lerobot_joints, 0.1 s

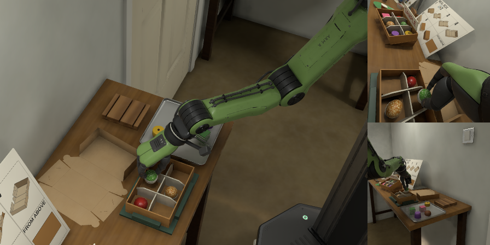R joints 21 12 76 -61 7, 605 -284 890, -1 -12 -99, 99 -17 1, 13, tips 15 26 125, 15 65 126, 6 44 68, -10 41 60. Torso joints 832. Base. Camera 1089 436 2074, -42 -52 -75, -83 54 8
{"j1.pos": 21.3, "j2.pos": 11.7, "j3.pos": 76.1, "j4.pos": -61.2, "j5.pos": 6.7, "grip.pos": 13, "thumb_x.pos": 14.8, "thumb_y.pos": 26.4, "thumb_z.pos": 125.0, "index_x.pos": 15.0, "index_y.pos": 64.8, "index_z.pos": 126.0, "middle_x.pos": 6.4, "middle_y.pos": 43.6, "middle_z.pos": 67.7, "ring_x.pos": -10.0, "ring_y.pos": 41.5, "ring_z.pos": 60.0, "t1.pos": 832.0, "forward.pos": 0.0, "left.pos": 0.0, "turn_left.pos": 0.0}

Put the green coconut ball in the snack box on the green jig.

{"j1.pos": 21.1, "j2.pos": 11.4, "j3.pos": 72.5, "j4.pos": -57.5, "j5.pos": 6.7, "grip.pos": 0, "thumb_x.pos": 15.8, "thumb_y.pos": 34.5, "thumb_z.pos": 123.0, "index_x.pos": 15.9, "index_y.pos": 57.3, "index_z.pos": 124.2, "middle_x.pos": 6.3, "middle_y.pos": 43.6, "middle_z.pos": 67.6, "ring_x.pos": -10.0, "ring_y.pos": 41.5, "ring_z.pos": 60.0, "t1.pos": 832.0, "forward.pos": 0.0, "left.pos": 0.0, "turn_left.pos": 0.0}
